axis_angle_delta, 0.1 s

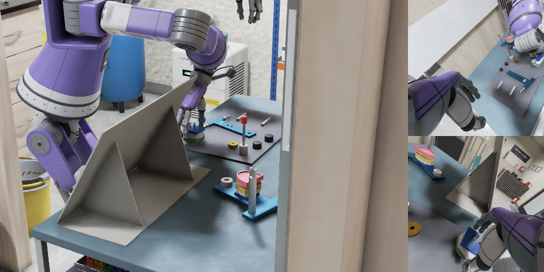R 332 -118 47, 0 0 -100, -45 -89 0, 71, tips 15 4 124, 24 90 125, 6 90 125, -10 40 66. L 448 266 292, 0 0 -100, -71 71 0, 39, tips 15 -20 124, 24 -73 125, 7 -74 126, -10 -41 66. Base. Camera 647 -1857 798, -15 90 -40, 99 16 0

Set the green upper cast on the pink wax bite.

right position: 0.0 0.0 -1.3; rotation: 0.42 -0.90 -0.11 0.2; gripper: 7.1; thumb: 0.0 0.0 0.0; index: 0.0 0.0 0.0; middle: 0.0 0.0 0.0; ring: 0.0 0.0 0.0
left position: 0.0 0.0 0.0; gripper: 3.9; index: 0.0 -0.1 0.0; middle: -0.1 -0.1 0.0; ring: 0.0 0.0 0.0
base: 0.0 0.0 0.0
